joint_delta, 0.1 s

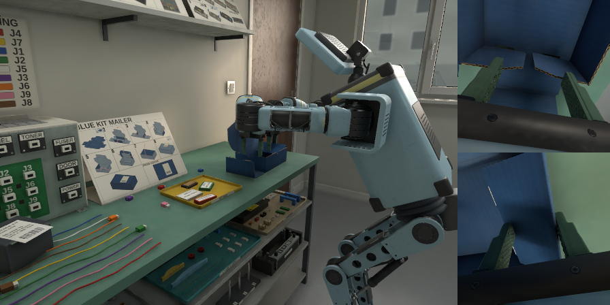R joints 110 26 -78 93 82 -94 64, 535 -94 66, 0 7 -100, 3 -100 -7, 52. L joints 121 29 -91 96 92 -90 -24, 525 120 86, -1 -1 -100, -100 1 1, 75. Torso joints 358. Base. Camera -158 1274 441, 56 -79 -26, -82 -58 0

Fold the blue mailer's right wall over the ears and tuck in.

R497507470548415519542492 L494499496497497504498501 B500500500
